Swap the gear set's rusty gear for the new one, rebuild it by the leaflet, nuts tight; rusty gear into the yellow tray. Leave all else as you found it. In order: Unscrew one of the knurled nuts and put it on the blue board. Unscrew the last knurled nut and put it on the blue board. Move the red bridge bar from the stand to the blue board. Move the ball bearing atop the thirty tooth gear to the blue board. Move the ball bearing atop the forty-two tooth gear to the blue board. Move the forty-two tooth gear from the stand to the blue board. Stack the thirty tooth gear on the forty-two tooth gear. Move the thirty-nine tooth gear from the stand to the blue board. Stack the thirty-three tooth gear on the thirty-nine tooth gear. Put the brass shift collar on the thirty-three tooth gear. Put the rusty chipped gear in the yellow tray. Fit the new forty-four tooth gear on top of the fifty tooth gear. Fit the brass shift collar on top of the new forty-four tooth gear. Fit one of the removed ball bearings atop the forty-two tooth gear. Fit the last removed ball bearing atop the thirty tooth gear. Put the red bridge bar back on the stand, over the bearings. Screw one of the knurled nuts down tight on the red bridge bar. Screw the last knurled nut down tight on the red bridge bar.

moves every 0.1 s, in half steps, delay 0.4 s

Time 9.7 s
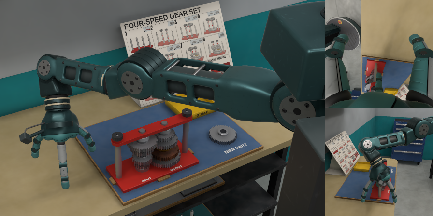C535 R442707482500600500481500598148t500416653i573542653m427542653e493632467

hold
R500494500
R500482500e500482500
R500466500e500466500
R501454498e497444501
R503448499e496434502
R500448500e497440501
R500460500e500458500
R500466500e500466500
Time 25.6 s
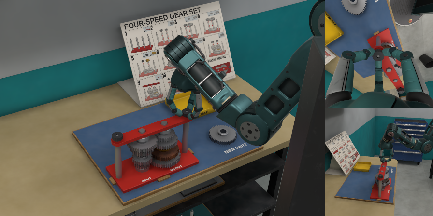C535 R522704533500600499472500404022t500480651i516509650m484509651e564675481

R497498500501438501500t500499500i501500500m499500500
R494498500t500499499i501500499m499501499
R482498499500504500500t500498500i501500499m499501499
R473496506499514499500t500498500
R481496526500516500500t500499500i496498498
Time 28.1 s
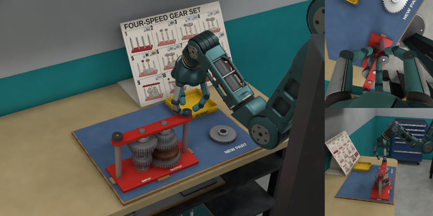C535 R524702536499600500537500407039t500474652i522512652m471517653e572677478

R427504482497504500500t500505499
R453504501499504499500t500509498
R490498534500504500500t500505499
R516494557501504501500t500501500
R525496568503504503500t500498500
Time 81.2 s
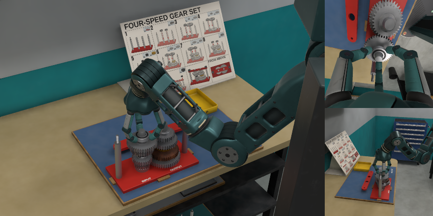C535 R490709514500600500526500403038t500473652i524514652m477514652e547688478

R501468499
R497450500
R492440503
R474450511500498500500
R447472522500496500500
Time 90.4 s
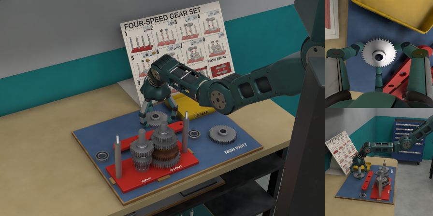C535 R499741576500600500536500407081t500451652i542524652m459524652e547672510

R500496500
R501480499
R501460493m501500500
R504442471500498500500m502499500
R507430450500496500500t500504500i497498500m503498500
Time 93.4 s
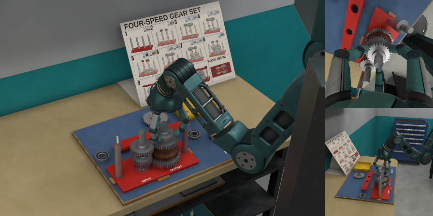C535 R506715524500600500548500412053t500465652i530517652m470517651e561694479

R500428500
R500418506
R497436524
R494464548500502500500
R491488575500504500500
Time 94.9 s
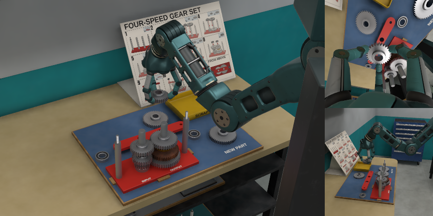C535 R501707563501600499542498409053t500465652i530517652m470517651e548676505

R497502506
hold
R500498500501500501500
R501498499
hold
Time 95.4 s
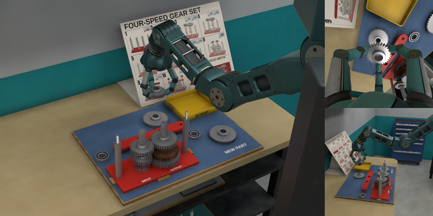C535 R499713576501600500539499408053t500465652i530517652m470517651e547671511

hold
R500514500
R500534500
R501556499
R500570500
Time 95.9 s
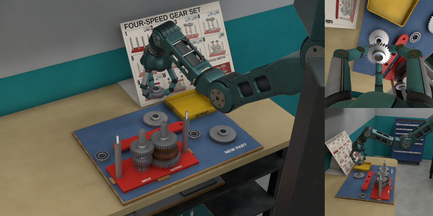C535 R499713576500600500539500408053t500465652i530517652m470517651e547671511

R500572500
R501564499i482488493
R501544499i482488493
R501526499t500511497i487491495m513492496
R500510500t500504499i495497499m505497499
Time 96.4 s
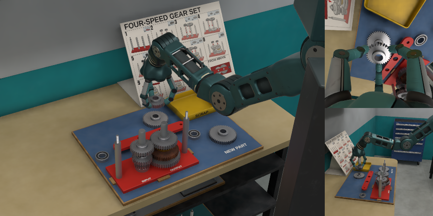C535 R499727576500600500539500408053t500465652i530517652m470517651e548673510

Rt500499500i501500500m499500500
R500500500t500499500
Rt500498500i501501500m499501500
Rt500498500i502501500m498501500
Rt500494500i505503500m495503500
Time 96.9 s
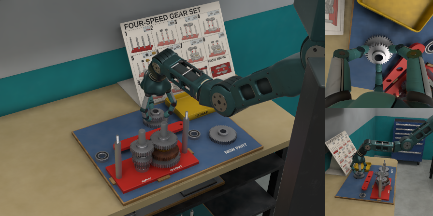C535 R499735576500600500539500408054t500464652i530518652m469518652e548673509

Rt500494500i507504500m494504500
Rt500495500
hold
R500496500t500497501i502501501m497502501
R501480496t500492501i506504501m493504501
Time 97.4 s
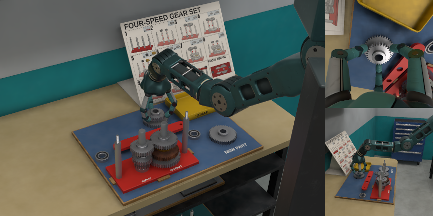C535 R499735576500600500539500408066t500458652i536520652m465520652e548673509

R502460489500498500500t500490500i508504500m492505500
R504442466500494500500
R507432442500490500500m496502500
R509430427499488499500t500499500
R510432423499488499500
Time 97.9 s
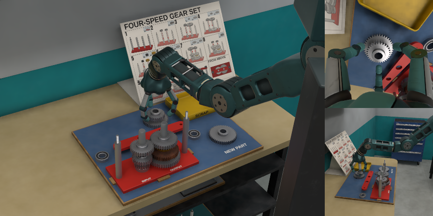C535 R499731575500600500540500408083t500450653i543525653m457525653e549675508

R510432420499488499500
R510432420499488499500
R509434419497488497500
R510438417496488499500
R510448415497488500500
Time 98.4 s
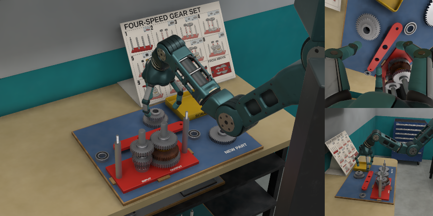C535 R502713557499600501549501413091t500446652i547527652m453527653e553683498

R511466413499486499500
R512492419497486497500
R509518430497490497500
R503544455499494499500
R502564477
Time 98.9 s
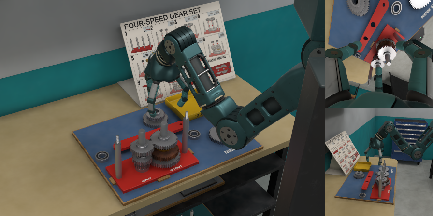C535 R504698534499600501559501419091t500446652i547527652m453527653e552687490

R501578493
R501578499t500503500i497498500m502499500
R500560500t500509500i493496500m507496500
R500536500t500512500i489494500m510494500
R500516500500498500500t500511500i490494500m510494500
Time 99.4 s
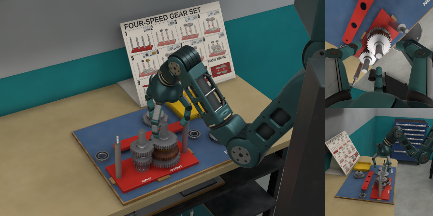C535 R506711524500600500563500422091t500446652i547527652m453527653e560693481

Rt500503500i496498500m504498500
Rt500507498i491495498m508495498
Rt500514496i482490495m516491495
Rt500517496i479488494m520489494
hold
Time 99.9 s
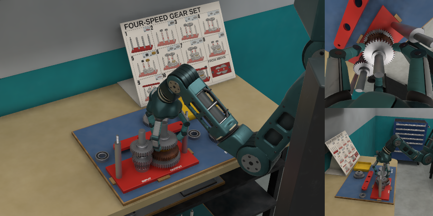C535 R506720524500600500563500423070t500456652i538522652m463521652e564695478

R500496500
R500476500
R500450500m518489495
R500418500
R500396503
R501406514500504500500
R499430531500508500500
R495464563500512500500
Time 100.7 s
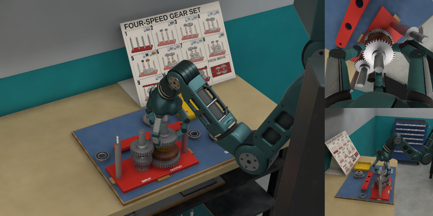C535 R506713524501600500563499423069t500457652i537522652m463521652e560693481

R486492590500512500500
R476520595
R467540584500504500500
R458562570501504501500
R450576558503506503500
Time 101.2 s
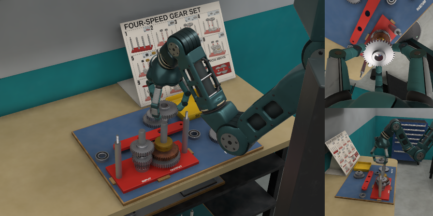C535 R505696533500600500558500419069t500457652i537522652m463521652e551685492

R443580545501508501500
R435578539501508501500
R431576535503508503500i481487494m518489495
R433574529503508503500i481487494m518489495
R451576518i481487494m518489495
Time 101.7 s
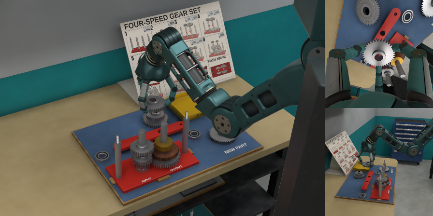C535 R493714554501600499553498415069t500457652i537522652m463521652e547680499

R475578507i481487494m518489495
R492562500i481487494m518489495
R496540499t500513497i485490496m514491496
R499520499t500505499i494496499m506496499
Rt500499500i501500500m499500500
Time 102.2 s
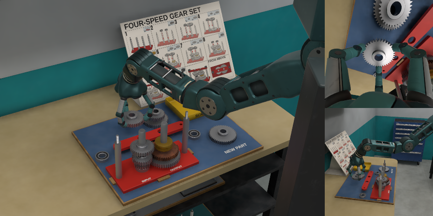C535 R479733561501600499549498413069t500457652i537522652m463521652e538669504

Rt500499500
Rt500498500i501501500m498501500
Rt500498500i502501500m498501500
Rt500495500i504503500m495503500
Rt500492500i509505500m491505500
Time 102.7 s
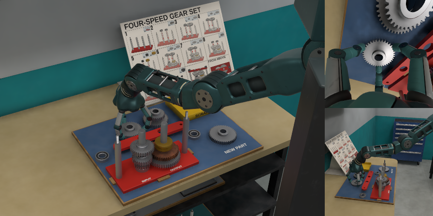C535 R478741561500600500549500413073t500455652i539522652m462522652e536667505

Rt500494500i509505500m493504500
Ri509505500m494503500
Rm496502500
R500492500
R503472497
R503448484i498499500m500500501
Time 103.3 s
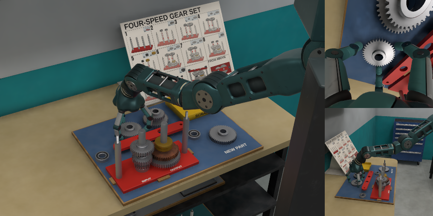C535 R478741561500600500549500413089t500447652i546527652m455526652e537667505

R508428464500502500500i497498500m501499500
R514418445t500505500i495497500m505497500
R518416435499502499500i495497501m504498500
R518418433499504499500i495497500m504497500
R515420433i495497500m504498500
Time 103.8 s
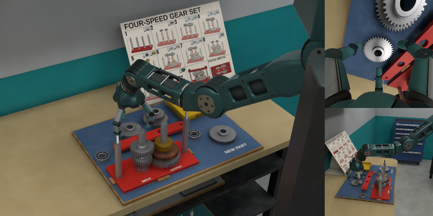C535 R479731557500600500548500412094t500447652i549528652m452528653e540673500

R517422434500502497500t500504500i495497500m505497500
R517424434500504497500t500501500i499499500m501499500
R518438427i499500500
R520462418497504497500m499500500
R521484414497504497500
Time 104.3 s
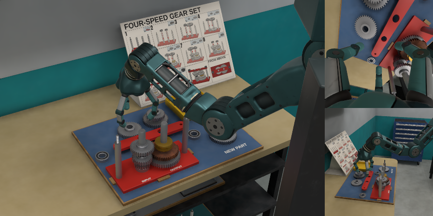C535 R484709540499600501546501411080t500452652i542524652m458524652e542680491

R519500420499504499500
R514518440
R507544469499502499500
R504564490
R501578499
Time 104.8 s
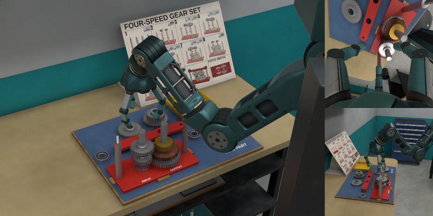C535 R489699521500600501544501410079t500453652i541524652m459524652e543684482

R500574500t500505500i496498500m504498500
R500552500t500510500i491495500m509495500
R500528500t500512500i490494500m510494500
Rt500501500i499499500m502499500
Rt500505499i494496498m507496498
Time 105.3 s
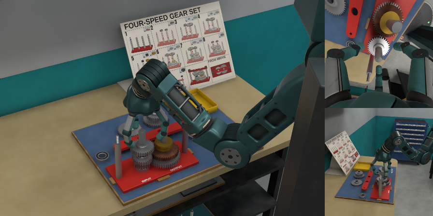C535 R490714514501600500542500409079t500453652i541524652m459524652e551690477

Rt500511497i486492496m513492496
Rt500518495i478487492m522488492
Rt500517495i480488493
hold
R500490500
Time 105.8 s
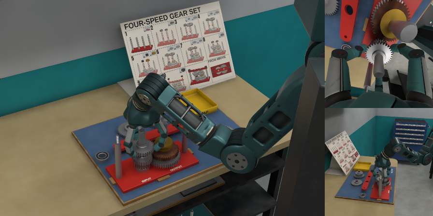C535 R490720514500600500542500409060t500462652i533519652m467519652e553691476

R500468500m519489493
R500440500
R500414500
R499404504
R495418512
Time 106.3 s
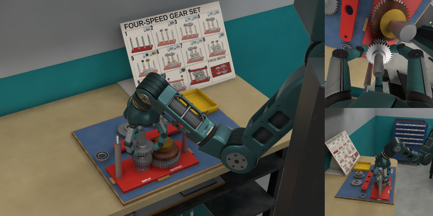C535 R490717514500600500542500409058t500463652i532519652m468519652e552690476

R483446531
R467476557
R459498579
R458516591
R465530595
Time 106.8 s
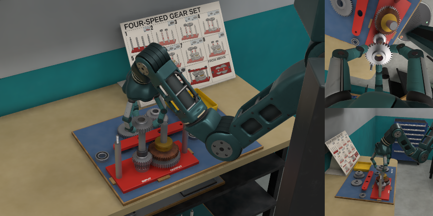C535 R489697517500600500542500409058t500463652i532519652m468519652e542683482

R475540596
R486546596
R498548595
R503542583
R505530563
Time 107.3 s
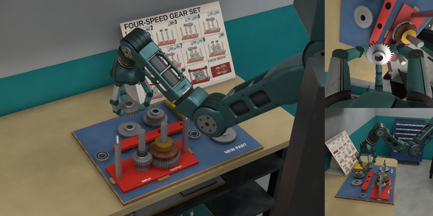C535 R479703541501600499542499409058t500463652i532519652m468519652e536674494

R502518540
R501506517
R500500503
hold
hold
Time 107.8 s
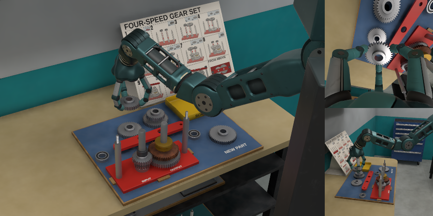C535 R479713560501600499542499409058t500463652i532519652m468519652e536668504

hold
R500514500
R500534500
R501556499
R501570499
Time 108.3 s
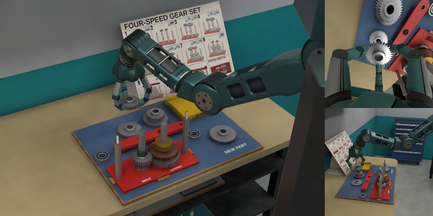C535 R479713561500600500542500409058t500463652i532519652m468519652e536668504

R501572499
R500562500
R500542500
R501526499t500512497i485492496m515491496
R500512500t500504499i495497499m505497499
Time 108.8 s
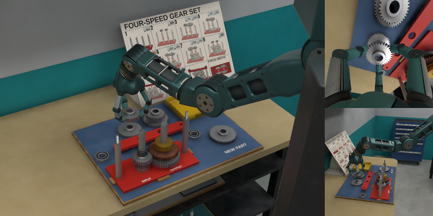C535 R479729561501600500542499409058t500463652i532519652m468519652e537669503

R500502500t500499500i501500500m499500500
Rt500499500
Rt500498500i501501500m499501500
Rt500498500i502501500m498501500
Rt500494500i505503500m495503500
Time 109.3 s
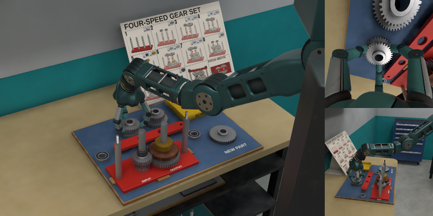C535 R479735561500600500542500409060t500461652i533519652m467519652e537668504

Rt500493500i507504500m493504500
hold
hold
R501480499t500498500
R505460494
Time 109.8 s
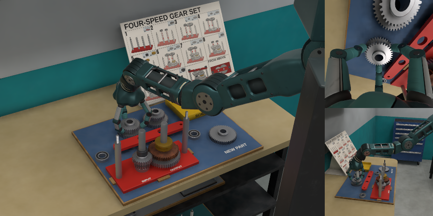C535 R479735561500600500542500409071t500456652i538522652m462522652e537668504

R514444478500498500500
R528434460t500503500i498499500m502499500
R540430447500496500500t500505500i496498500m504498500
R544430440
R546432437499496499500t500504500i496498500m504498500
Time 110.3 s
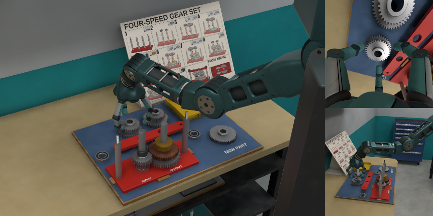C535 R481726558500600501543501410079t500452652i541524652m459524652e539672501

R545432438t500504500i495497500m505497500
R545434438497498497500t500501500i499499500m501499500
R545438438497496497500t500504499i495497499m505497499
R549456434t500500501i501500500m499500500
R549476431499496499500
